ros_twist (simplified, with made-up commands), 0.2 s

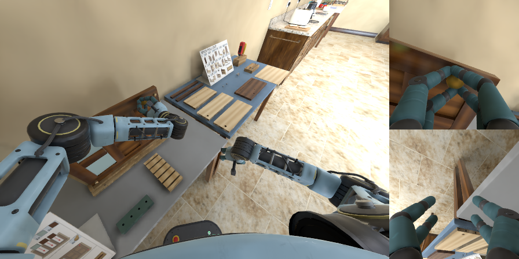R 413 -247 857, 32 -13 -94, 39 92 1, 59, tips 19 -38 131, 19 38 131, -19 38 131, -19 -38 131. L 624 139 1090, 78 63 1, 59 -73 35, 0, tips 21 1 128, 19 -10 131, -19 -1 127, -19 11 131. Base. Camera 129 -13 1461, 63 -10 -77, -16 -99 0

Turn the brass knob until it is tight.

right_twist: {linear: {x: 0.000, y: 0.000, z: 0.000}, angular: {x: 0.00, y: 0.00, z: 0.00}}
right_gripper: {position: 0.059}
right_thumb: {thumb_x: 0.000, thumb_y: 0.000, thumb_z: 0.000}
right_index: {index_x: 0.000, index_y: 0.000, index_z: 0.000}
right_middle: {middle_x: 0.000, middle_y: 0.000, middle_z: 0.000}
right_ring: {ring_x: 0.000, ring_y: 0.000, ring_z: 0.000}
left_twist: {linear: {x: 0.000, y: 0.000, z: 0.000}, angular: {x: 0.00, y: 0.00, z: 0.00}}
left_gripper: {position: 0.000}
left_thumb: {thumb_x: 0.001, thumb_y: 0.043, thumb_z: 0.012}
left_index: {index_x: 0.000, index_y: -0.052, index_z: 0.016}
left_middle: {middle_x: 0.000, middle_y: -0.049, middle_z: 0.012}
left_ring: {ring_x: 0.000, ring_y: 0.051, ring_z: 0.016}
cmd_vel: {linear: {x: 0.000, y: 0.000}, angular: {z: 0.00}}
